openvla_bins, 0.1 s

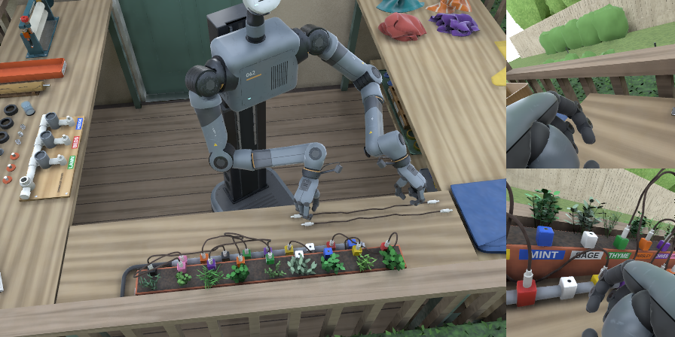R 208 162 1551, 22 79 58, -61 57 -55, 8, tips 17 29 108, 25 64 109, 6 44 75, -13 40 67. L 549 116 1544, -2 84 55, -80 -34 49, 9, tips 17 -29 108, 25 -64 109, 6 -44 75, -13 -40 67. Base. Camera 1412, -3 -61 -80

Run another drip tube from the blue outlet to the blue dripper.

123 125 131 131 115 131 21 128 128 128 128 128 128 128 128 128 128 128 128 139 126 132 135 140 127 22 128 128 128 128 128 128 128 128 128 128 128 128 128 128 128
